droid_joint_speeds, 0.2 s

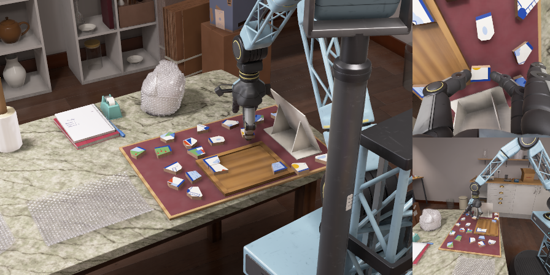R joints 17 31 2 108 -2 39 19, 674 -174 823, 4 -1 -100, 84 -54 4, 40, tips 0 -34 176, 30 109 169, 0 29 178, -30 113 167. Torso joints 372. Base. Camera -690 913 1878, 70 -48 -53, -57 -82 -2

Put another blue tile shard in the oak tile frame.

[0.23, -0.21, 0.26, 0.40, -0.20, -0.21, -0.47, 0.84, 0.000, 0.000, 0.000, 0.000, 0.000, 0.000, 0.000, 0.000, 0.000, 0.000, 0.000, 0.000, -0.001, 0.000, 0.000, 0.00]
